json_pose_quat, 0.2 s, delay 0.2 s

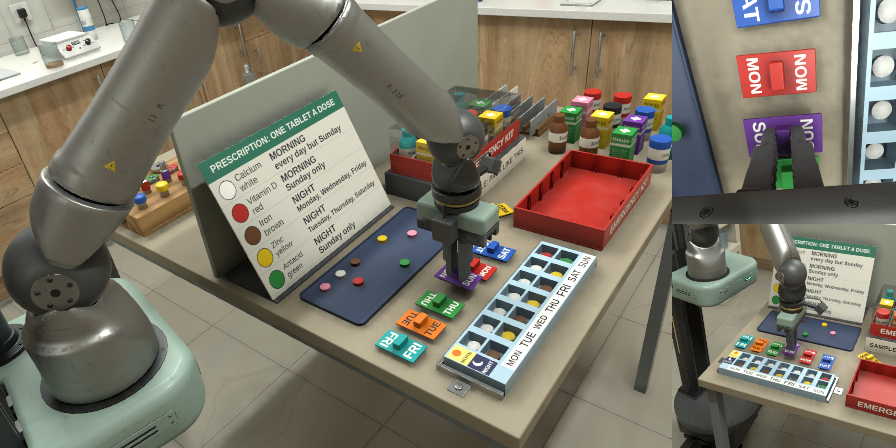R 533 -178 859, 0 0 -100, 20 -98 0, 11. Camera 1 -662 1412, 47 71 -53, 78 -61 -13
{"arm": {"position": [0.533, -0.178, 0.859], "rotation": [0.001, -0.995, -0.099, -0.001], "gripper": 0.011}}

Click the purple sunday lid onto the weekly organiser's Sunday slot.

{"arm": {"position": [0.593, -0.209, 0.893], "gripper": 0.008}}
